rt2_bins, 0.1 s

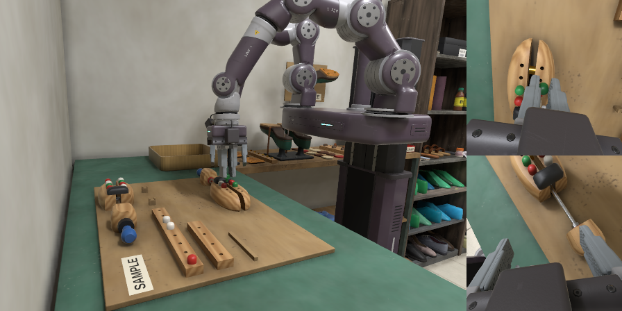R 363 -141 87, 25 59 -77, 92 -39 -1, 94. L 451 41 101, 1 14 -99, 100 -6 0, 15. Base. Camera 778 733 298, -43 -88 -19, -90 44 3

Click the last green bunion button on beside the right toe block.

0 128 128 128 128 128 128 0 128 128 128 128 128 128 254 128 128 128
